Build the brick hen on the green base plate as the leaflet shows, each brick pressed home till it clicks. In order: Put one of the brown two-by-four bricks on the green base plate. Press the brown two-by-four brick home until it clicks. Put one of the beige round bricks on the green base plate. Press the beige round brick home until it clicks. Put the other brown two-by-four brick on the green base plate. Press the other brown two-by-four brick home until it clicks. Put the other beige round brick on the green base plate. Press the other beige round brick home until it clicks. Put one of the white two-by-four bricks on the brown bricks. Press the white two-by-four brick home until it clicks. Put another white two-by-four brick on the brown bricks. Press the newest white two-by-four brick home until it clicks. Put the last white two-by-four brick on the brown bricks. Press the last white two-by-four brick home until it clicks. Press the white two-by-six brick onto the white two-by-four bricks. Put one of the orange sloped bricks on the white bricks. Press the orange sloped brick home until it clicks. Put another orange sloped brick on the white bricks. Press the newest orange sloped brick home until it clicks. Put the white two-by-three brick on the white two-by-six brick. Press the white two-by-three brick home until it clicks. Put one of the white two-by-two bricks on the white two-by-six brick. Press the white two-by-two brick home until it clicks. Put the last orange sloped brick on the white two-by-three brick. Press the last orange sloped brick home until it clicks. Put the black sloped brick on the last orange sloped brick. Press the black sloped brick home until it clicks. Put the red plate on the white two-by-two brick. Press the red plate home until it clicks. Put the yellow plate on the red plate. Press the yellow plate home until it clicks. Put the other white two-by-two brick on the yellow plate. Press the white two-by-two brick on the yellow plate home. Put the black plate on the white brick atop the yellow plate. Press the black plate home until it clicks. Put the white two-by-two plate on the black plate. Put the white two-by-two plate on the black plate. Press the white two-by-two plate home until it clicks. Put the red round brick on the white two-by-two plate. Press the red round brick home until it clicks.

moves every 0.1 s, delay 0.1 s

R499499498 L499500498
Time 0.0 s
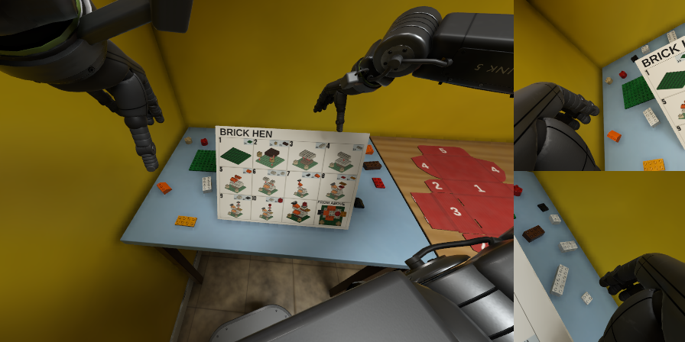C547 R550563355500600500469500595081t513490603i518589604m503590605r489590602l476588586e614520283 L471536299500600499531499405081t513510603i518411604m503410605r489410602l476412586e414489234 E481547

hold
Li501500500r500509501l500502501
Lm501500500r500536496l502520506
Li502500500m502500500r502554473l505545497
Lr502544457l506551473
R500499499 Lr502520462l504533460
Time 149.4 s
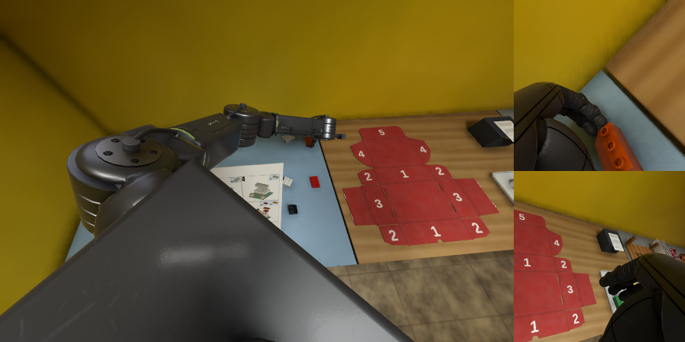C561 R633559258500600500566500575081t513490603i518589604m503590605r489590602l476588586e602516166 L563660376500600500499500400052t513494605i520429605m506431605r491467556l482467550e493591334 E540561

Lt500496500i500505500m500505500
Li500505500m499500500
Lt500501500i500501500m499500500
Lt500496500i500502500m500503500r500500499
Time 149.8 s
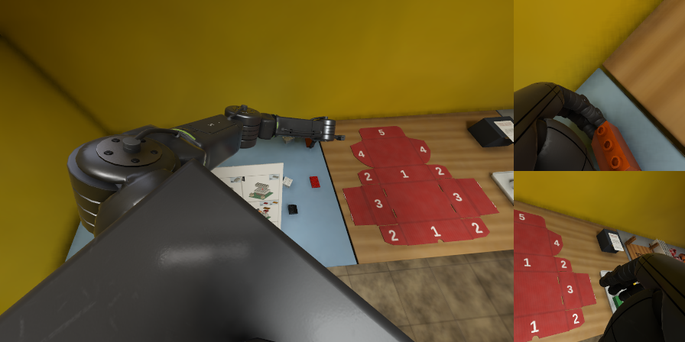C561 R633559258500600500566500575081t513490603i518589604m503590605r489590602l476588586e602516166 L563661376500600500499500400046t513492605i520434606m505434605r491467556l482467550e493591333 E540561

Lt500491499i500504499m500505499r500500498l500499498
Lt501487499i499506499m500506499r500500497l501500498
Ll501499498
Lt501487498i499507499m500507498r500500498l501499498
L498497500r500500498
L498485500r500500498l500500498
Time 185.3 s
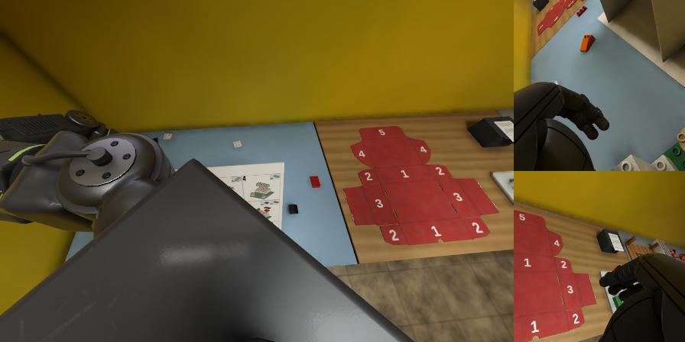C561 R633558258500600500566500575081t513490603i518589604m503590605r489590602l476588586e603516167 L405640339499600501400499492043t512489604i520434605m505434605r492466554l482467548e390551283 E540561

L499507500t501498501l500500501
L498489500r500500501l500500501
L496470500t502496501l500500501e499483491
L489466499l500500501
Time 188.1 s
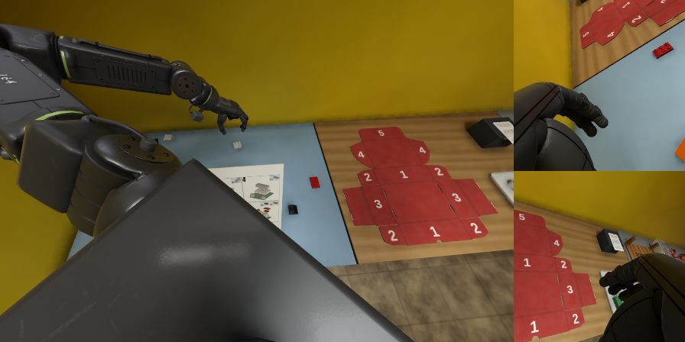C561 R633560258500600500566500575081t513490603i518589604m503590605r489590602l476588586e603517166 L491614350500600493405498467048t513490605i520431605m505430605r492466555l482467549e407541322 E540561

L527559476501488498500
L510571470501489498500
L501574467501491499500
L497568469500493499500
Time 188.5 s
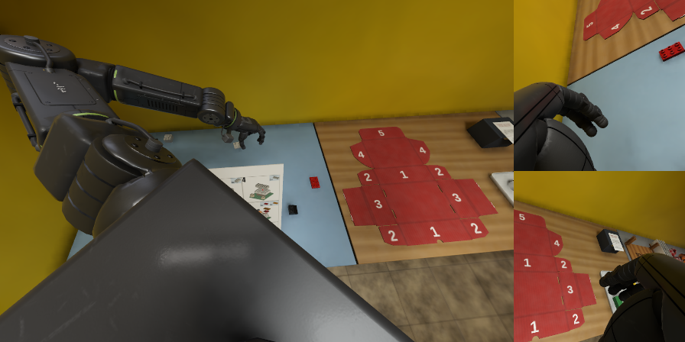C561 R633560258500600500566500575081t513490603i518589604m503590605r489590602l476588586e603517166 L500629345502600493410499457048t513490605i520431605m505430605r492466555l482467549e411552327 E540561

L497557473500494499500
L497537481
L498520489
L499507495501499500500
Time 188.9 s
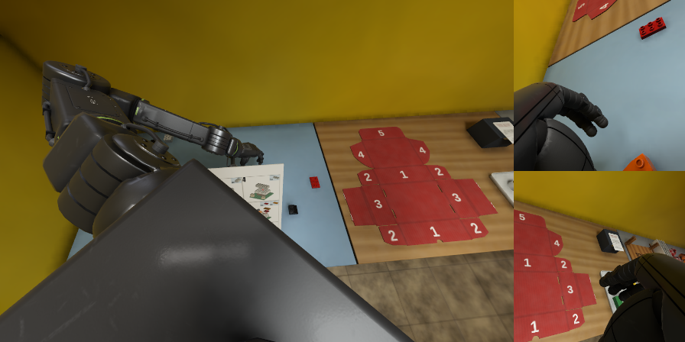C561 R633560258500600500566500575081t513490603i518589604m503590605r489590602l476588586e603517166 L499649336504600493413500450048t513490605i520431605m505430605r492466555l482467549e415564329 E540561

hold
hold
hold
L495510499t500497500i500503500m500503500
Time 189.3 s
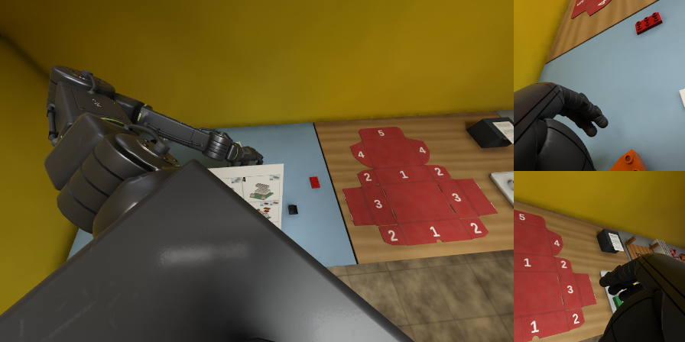C561 R633560258500600500566500575081t513490603i518589604m503590605r489590602l476588586e603517166 L499650335503600494414500450048t513490605i520431605m505430605r492466555l482467549e415565329 E540561

L492519499t500495500i500505500m500505500
L492527499t500495500i500505500
L494528499t500495500i500505500m500505500
L497523499t500496500i500505500m500505500
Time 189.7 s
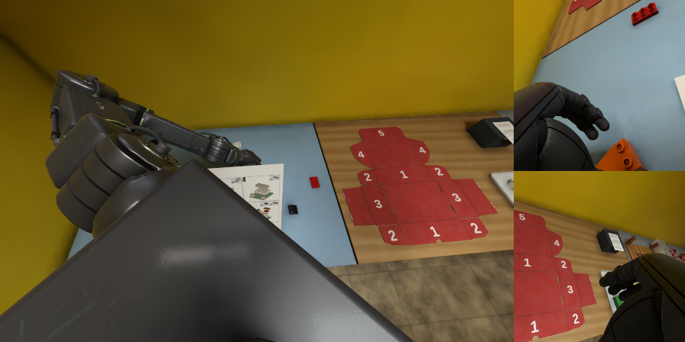C561 R633560258500600500566500575081t513490603i518589604m503590605r489590602l476588586e603517166 L497657335503600494413500450038t513486605i520436605m505435605r492466555l482467549e415568329 E540561

L499516499t500496500i500506500m500505500
L499509499t500496500i500506500m500505500
Lt500496500i500506500m500505500
Lt499500500i500501500m500505500
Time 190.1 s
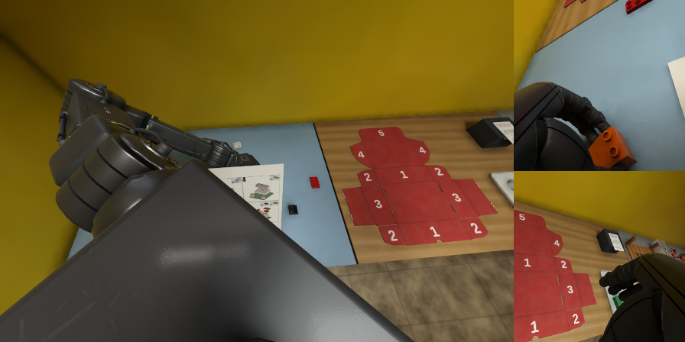C561 R633560258500600500566500575081t513490603i518589604m503590605r489590602l476588586e603517166 L497661335503600494413500450029t513483605i521441606m505441605r492466555l482467549e416571328 E540561

Lt500495499i499503499m500501499
Lt501490498i499505499m500502499r500500498l501500499
Lt501485496i499506498m500503498l501500498
Lt501487497m500504499r500500497
Lt501487497i499507498m500506498l500500498
Lr500500498l500500498
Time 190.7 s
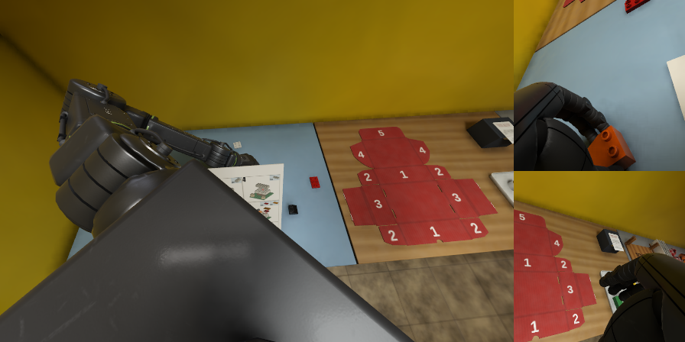C561 R633560258500600500566500575081t513490603i518589604m503590605r489590602l476588586e603517166 L497661335503600494414500450027t513481604i520442605m505441605r492466553l482467548e416571328 E540561

Li499508499r500500498
L500492500
L500478500r500500498l500499498
L489466506500493500500
L469461516500482500500
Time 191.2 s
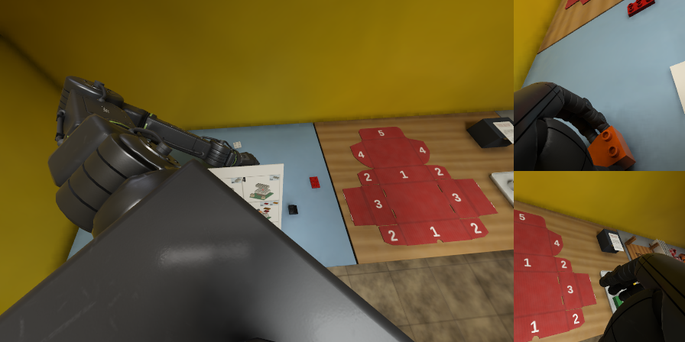C561 R633560258500600500566500575081t513490603i518589604m503590605r489590602l476588586e603517166 L497658336503600494414500450027t513481604i520442606m505441605r492466550l482466545e416569328 E540561

L450461526500471500500i499508498r500499498l500499498
L439463532500464500500e481438486
L436464533500460500500e485440483
L436466531500458500500
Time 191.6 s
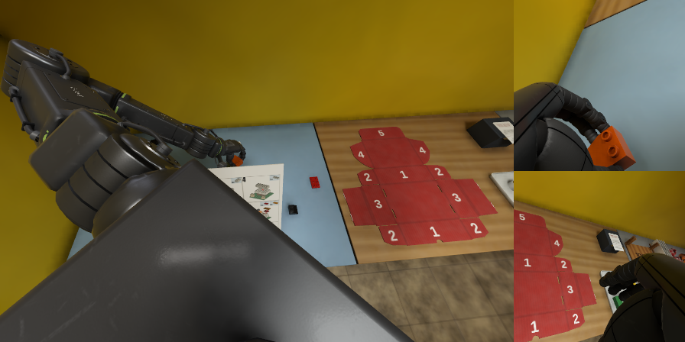C561 R633560258500600500566500575081t513490603i518589604m503590605r489590602l476588586e603517166 L480645345505600495436500423027t513481604i520442606m505441605r492465548l482465543e409548325 E540561

L438471526500458500500m500505499r499499499
L442476519501458500500
L447483511501458501500
L452490504501457501500
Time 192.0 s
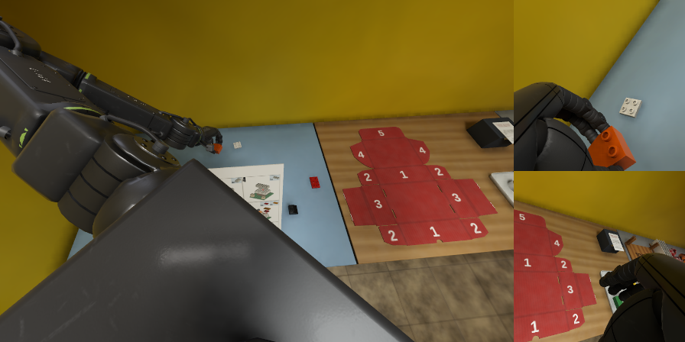C561 R633560258500600500566500575081t513490603i518589604m503590605r489590602l476588586e603517166 L464637352507600498471500404027t513481604i520442606m505441605r491465547l482465543e407537320 E540561

L456495498500457501500
L458498494500457501500
L459499492500457501500
L460500491500458501500
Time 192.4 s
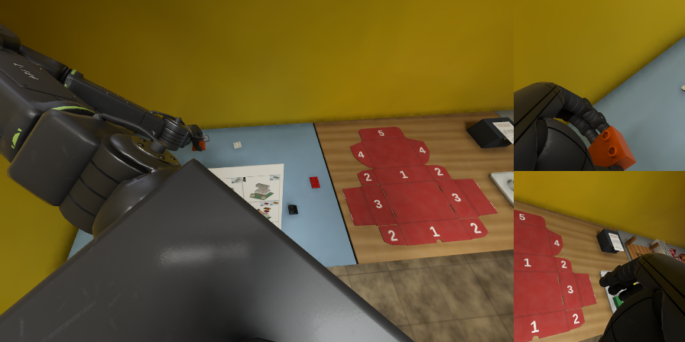C561 R633560258500600500566500575081t513490603i518589604m503590605r489590602l476588586e603517166 L449635353506600502523500403027t513481604i520442606m505441605r491464547l482465543e405533317 E540561

L460500491499458502500
L460500491499458502500
L460500491499457501500
L461500491499457501500
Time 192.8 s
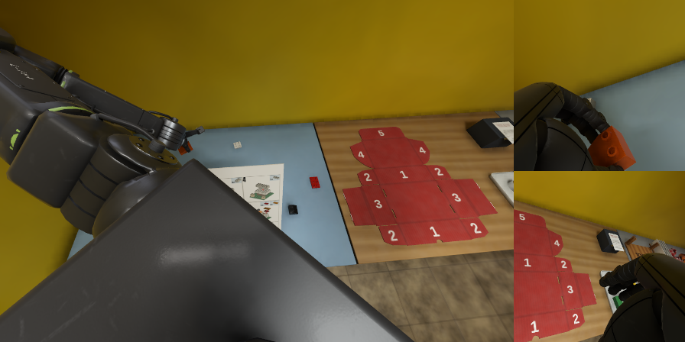C561 R633560258500600500566500575081t513490603i518589604m503590605r489590602l476588586e603517166 L438635351504600503559500420027t513481604i520442606m505441605r491464547l482465543e405533316 E540561

L461500491499457501500
L461500491499458501500
L460500491498458501500
L460500491498458500500
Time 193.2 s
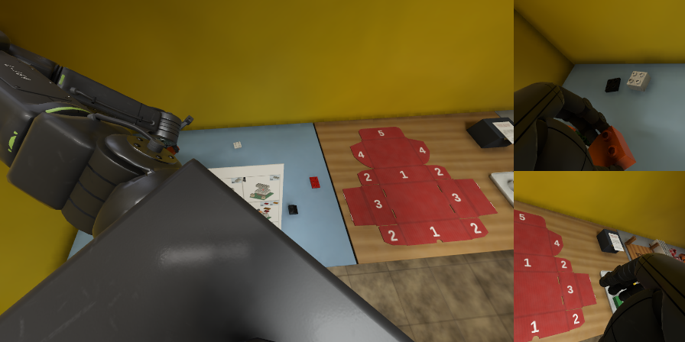C561 R633560258500600500566500575081t513490603i518589604m503590605r489590602l476588586e603517166 L425635349502600504589500455027t513481604i520442606m505441605r491464547l482465543e404532315 E540561

L461500492499457500500
L461500492499457500500
L461499492499458501500
L461499492499458500500
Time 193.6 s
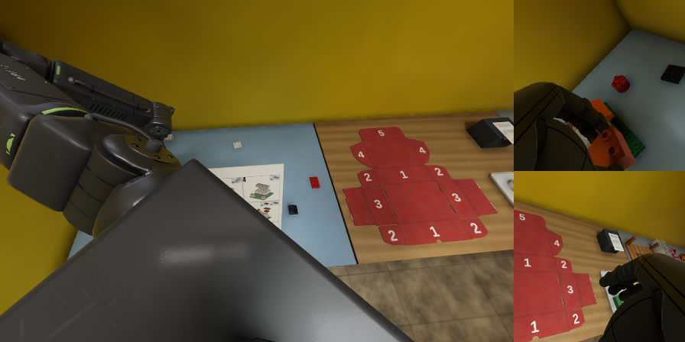C561 R633560258500600500566500575081t513490603i518589604m503590605r489590602l476588586e603517166 L411635346500600503600500505027t513481604i520442606m505441605r491464547l482465543e404532314 E540561

L461499492499458500500
L461499492499458500500
L462498492499458500500
L463498492500458500500
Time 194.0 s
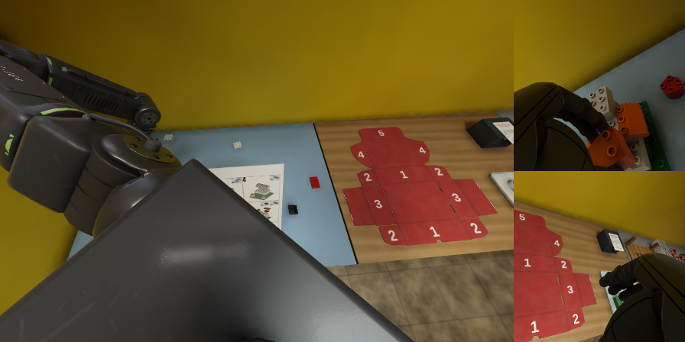C561 R633560258500600500566500575081t513490603i518589604m503590605r489590602l476588586e603517166 L399635344499600502587500549027t513481604i520442606m505441605r491464547l482465543e403532313 E540561

L466497491500458500500e502500503
L469495489501458501500e505497507
L473494488501458501500e509494511
L476493488501458502500e511494514
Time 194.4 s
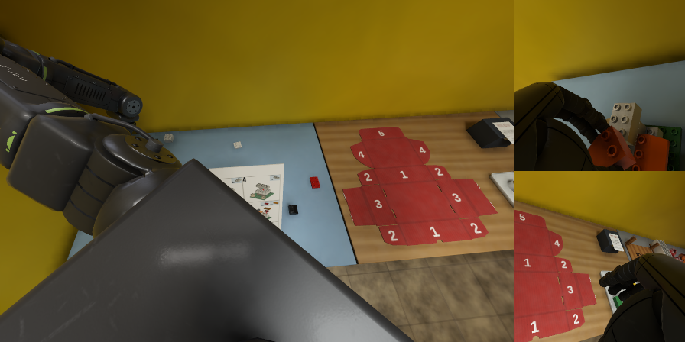C561 R633560258500600500566500575081t513490603i518589604m503590605r489590602l476588586e604517166 L389634341498600502556500583027t513481604i520442606m505441605r491464547l482465543e404531314 E540561

L478492488501458502500e512495515
L479492488501458503500e511498515
L481492488501461502500e507501511
L483493490500465502500e503504505
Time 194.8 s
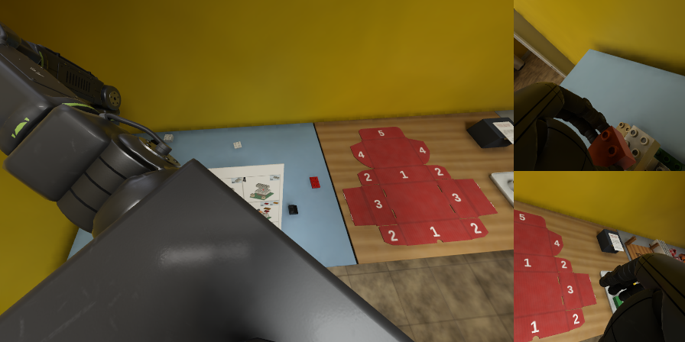C561 R633560258500600500566500575081t513490603i518589604m503590605r489590602l476588586e603517166 L382631337494600500514500599027t513481604i520442606m505441605r491464547l482465543e408530318 E540561

L487500492500474501500
L492512495500484501500t502488498m499506498
L496520497
L499522499
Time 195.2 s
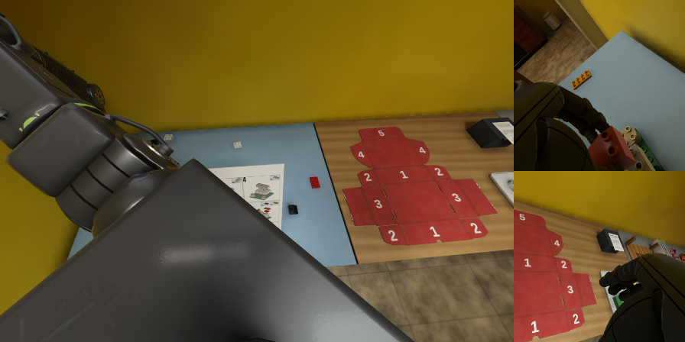C561 R633560258500600500566500575081t513490603i518589604m503590605r489590602l476588586e604517166 L378633336493600499491500600027t513482604i520442606m505442605r491464547l482465543e408533320 E540561

L500517499
hold
hold
hold
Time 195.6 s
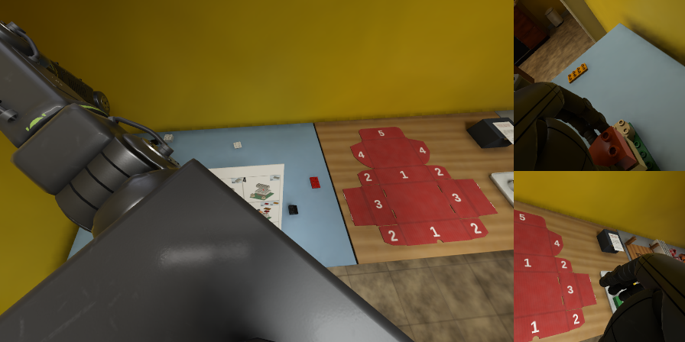C561 R633560258500600500566500575081t513490603i518589604m503590605r489590602l476588586e604517166 L378638336493600499490500600027t513482605i520442606m504442605r491464547l482465543e407538321 E540561

hold
L501500498500502501500
L501500497501503501500
hold
L501500498
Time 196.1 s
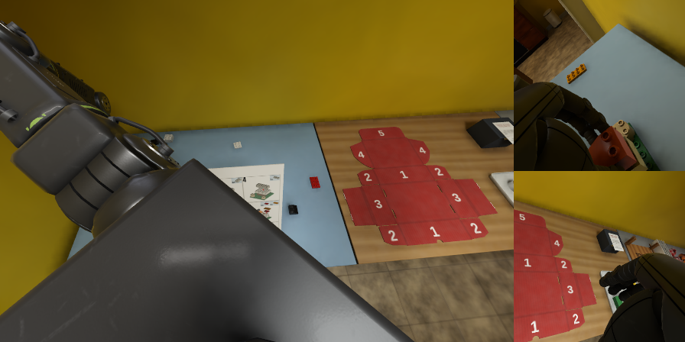C561 R633560258500600500566500575081t513490603i518589604m503590605r489590602l476588586e604517166 L378638335492600499492500600027t513482605i520442606m504442605r491464547l482465543e407538321 E540561

L500503498
L500505499t500487497m501504499
L500505499
L500503499
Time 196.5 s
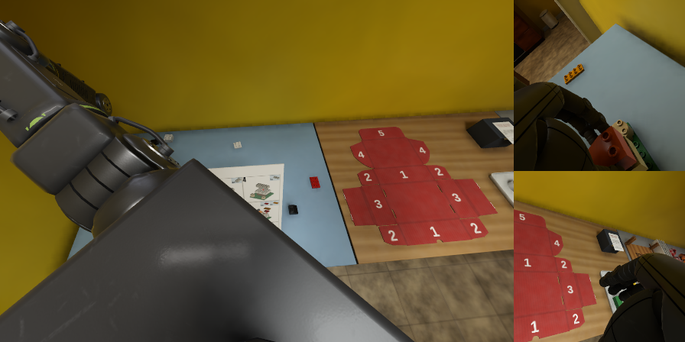C561 R633560258500600500566500575081t513490603i518589604m503590605r489590602l476588586e603517166 L378639335492600500493500600027t513482605i520442606m505442605r491464547l482465543e407538321 E540561

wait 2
L500500499t500493499i500504499m500502499
L500499499t500499500i500499500m499500500
Lt500501500m500499500
L500496499t500502500i500498500m500498500
L500484499t500502500i500498500m500498500
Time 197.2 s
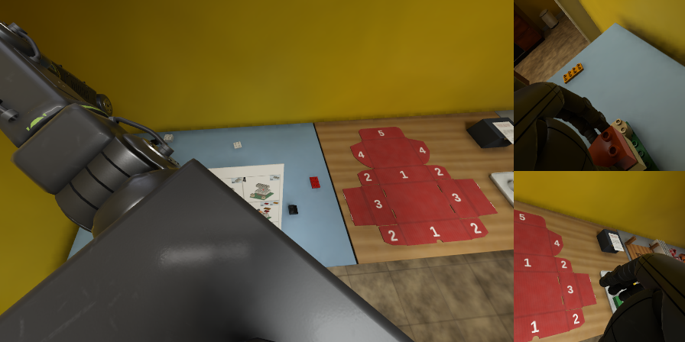C561 R633560258500600500566500575081t513490603i518589604m503590605r489590602l476588586e604517166 L378639335492600500493499600030t513483605i520441606m505441605r491464547l482465543e407538321 E540561

L501473498t500503500i500497500m500497500
L504475492499500502500t500505500i500493500m500494500r500500501l500501503
L509484486499500504500t500504500r500501505e511476504
L512494482499500506500l500502505e520479515
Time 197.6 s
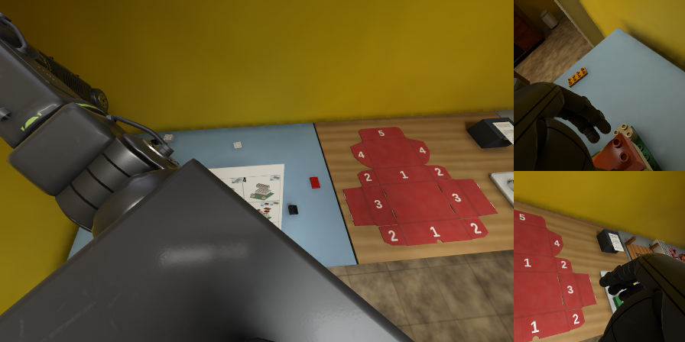C561 R633560258500600500566500575081t513490603i518589604m503590605r489590602l476588586e604517166 L379633334491600500493500600039t513487605i520435606m505436605r491465548l482466544e408531320 E540561

L513500481499500506500t499500500i500499500r500501503e526483522
L509508486r500500502l500500502e520495520
L504515491r500500502l501500501
L499520495l501500501
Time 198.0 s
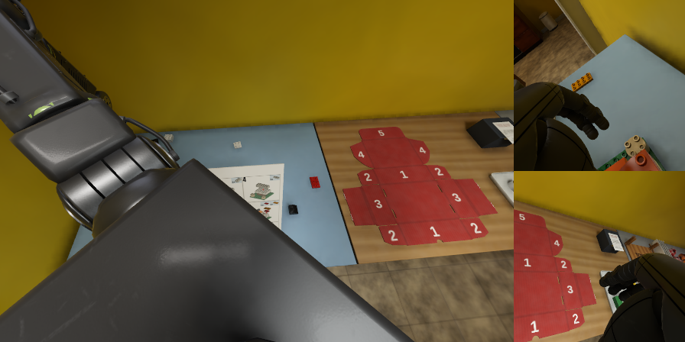C561 R633560258500600500566500575081t513490603i518589604m503590605r489590602l476588586e603517166 L382633329485599499493500600042t513488605i520433606m505434605r491466553l481467548e414528326 E540561

L497521497r500500502l501500501
L497518498l500500501
L498513498l500500501
L498512499t501499500r500501501
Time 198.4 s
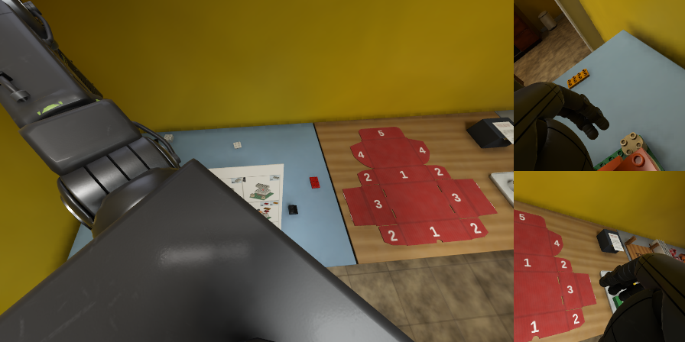C561 R633560258500600500566500575081t513490603i518589604m503590605r489590602l476588586e603517167 L381638329485599500493499600043t512489604i520433606m505434605r491466555l482467549e413532327 E540561

L497508500
L499490500t500498500
L501471502498500499500t500497500
L498464509
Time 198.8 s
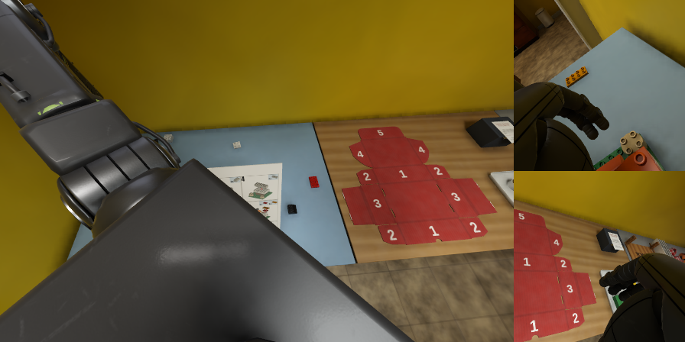C561 R633560258500600500566500575081t513490603i518589604m503590605r489590602l476588586e603517167 L382638329485599500493499600043t513489604i520433606m505434605r491467556l482467550e414529326 E540561

L496468515t500499500
L496481514t500501500
hold
hold
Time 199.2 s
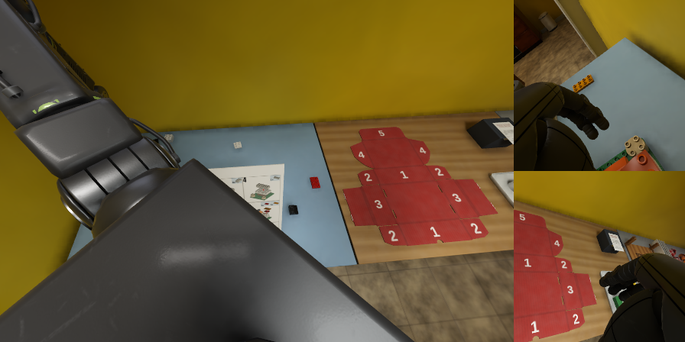C561 R633560258500600500566500575081t513490603i518589604m503590605r489590602l476588586e603517166 L381628333485599499493500600042t513487604i520433606m505434605r491467556l482467550e416525326 E540561

L498499501
hold
hold
L502499505500514496500t500503500i500498499m500497500e504498503
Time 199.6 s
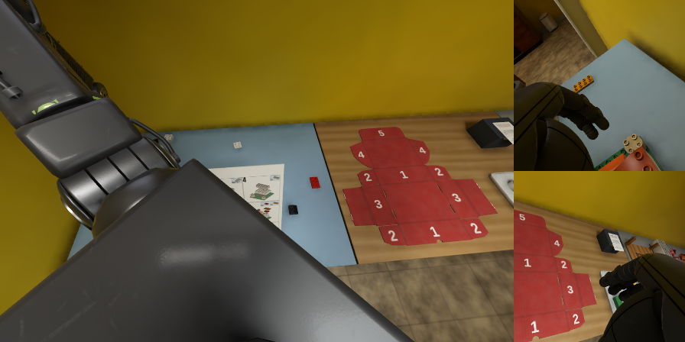C561 R633560258500600500566500575081t513490603i518589604m503590605r489590602l476588586e604517166 L381628334485599499493500600042t513488604i520433606m505434605r491467556l482467550e416525325 E540561

L504499511500529492500i500497499
L506500517498541489500
L507500519497545488500i500499500
L509500520496547489500
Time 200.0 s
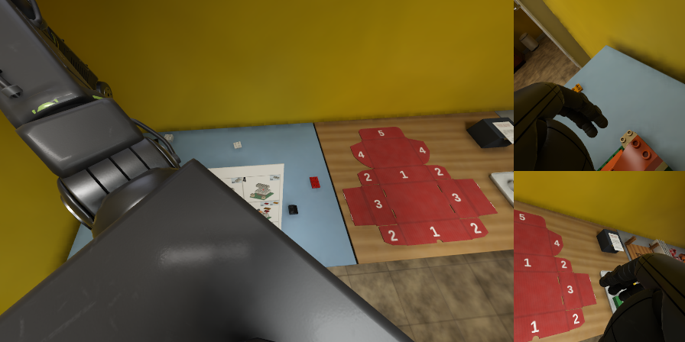C561 R633560258500600500566500575081t513490603i518589604m503590605r489590602l476588586e603517166 L382628337493600501522501598047t513491604i520430605m505431605r491467556l482467550e417524326 E540561

L511499519496548491500
L513499518496548494500
L515500517497548496500
L517500517497549497500
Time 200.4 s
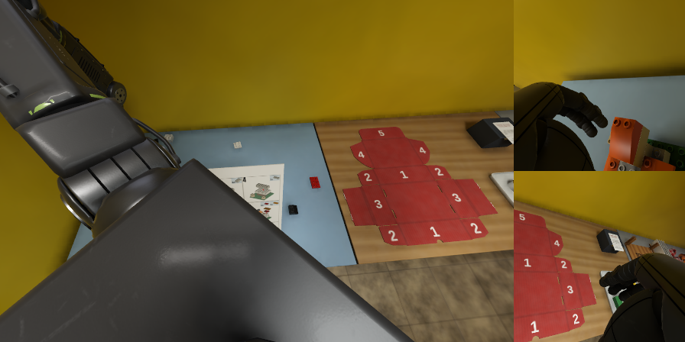C561 R633560258500600500566500575081t513490603i518589604m503590605r489590602l476588586e604517166 L385628343502600497563501578048t513491604i520431605m505431605r491467556l482467550e419521327 E540561

L518500516498548498500
L517500514498543498500
L515500511498536499500e516490507
L510500507499524499500
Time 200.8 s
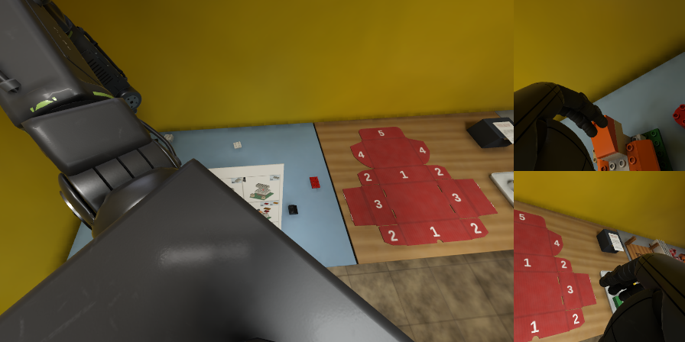C561 R633560258500600500566500575081t513490603i518589604m503590605r489590602l476588586e603517166 L391628348502600493593501537048t513491604i520431605m505431605r491467556l482467550e424518328 E540561

hold
hold
L500499499500502500500
hold
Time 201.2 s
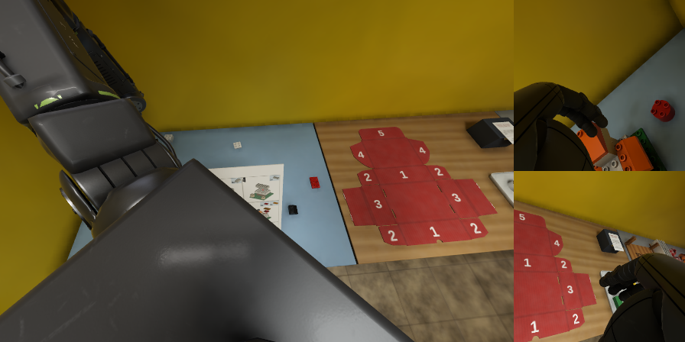C561 R633560258500600500566500575081t513490603i518589604m503590605r489590602l476588586e603517166 L393629350501600491599500516048t513491604i520431605m505431605r491467556l482467550e427516330 E540561

hold
hold
hold
Le488502492
L499500499e476504483
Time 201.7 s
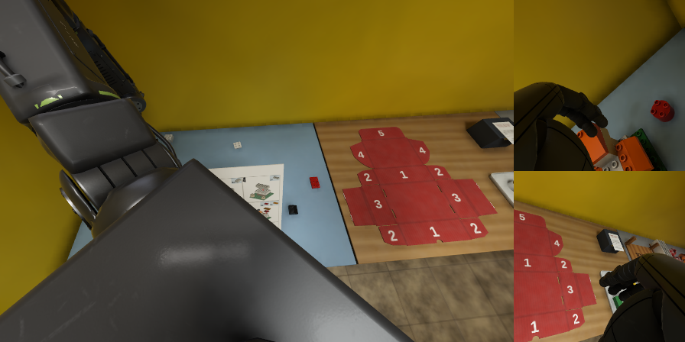C561 R633560258500600500566500575081t513490603i518589604m503590605r489590602l476588586e603517166 L393628350501600491599500515048t513491604i520431605m505431605r491467556l482467550e426516329 E540561

Le467508476
Le466510474
Le467513474
Le469515475
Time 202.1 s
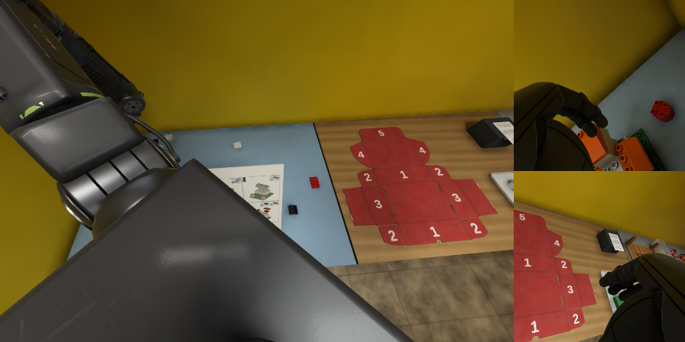C561 R633560258500600500566500575081t513490603i518589604m503590605r489590602l476588586e603517166 L393628350501600491599500516048t513491604i520431605m505431605r491467556l482467550e416518322 E540561

Le471516476
Le473518476
Le475519477
Le477521478
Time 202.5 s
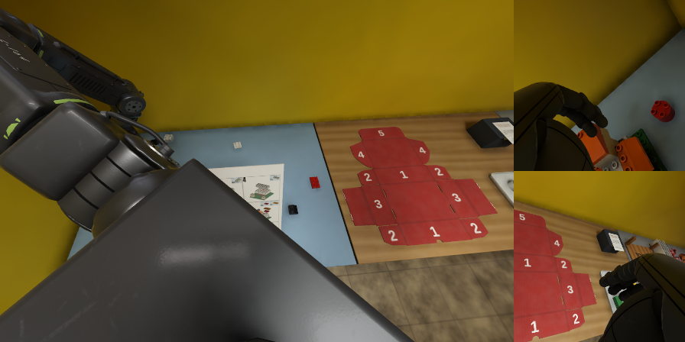C561 R633560258500600500566500575081t513490603i518589604m503590605r489590602l476588586e603517166 L393628350501600491599500516048t513491604i520431605m505431605r491467556l482467550e407524314 E540561

Le478521477
Le480523478
Le482523479
hold
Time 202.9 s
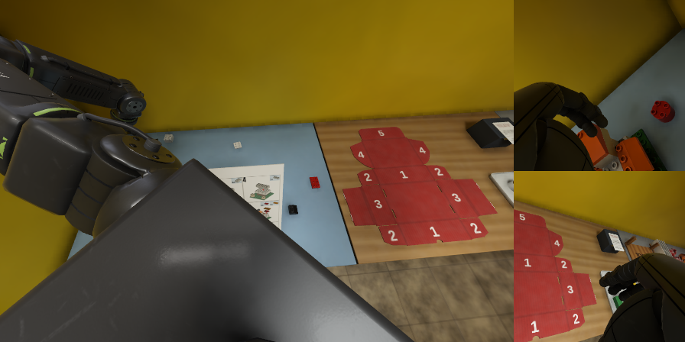C561 R633560258500600500566500575081t513490603i518589604m503590605r489590602l476588586e604517166 L393628350501600491599500515048t513491604i520431605m505431605r491467556l482467550e402529309 E540561

hold
hold
hold
hold
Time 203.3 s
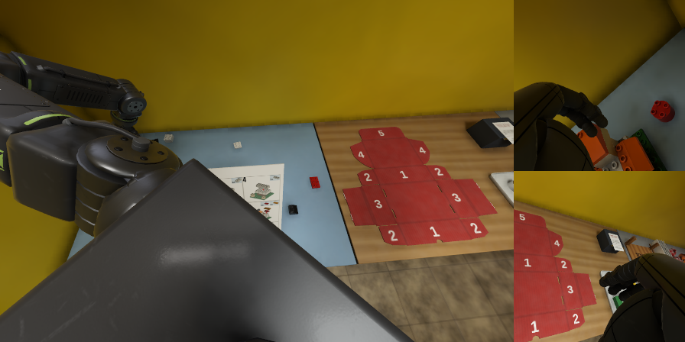C561 R633560258500600500566500575081t513490603i518589604m503590605r489590602l476588586e604517166 L393628350501600491599500515048t513491604i520431605m505431605r491467556l482467550e399533306 E540561

L523501503501515500500e504495506
L545503507502530500500e509491513
L564505510503542500500e511494518
L572505510503547499500
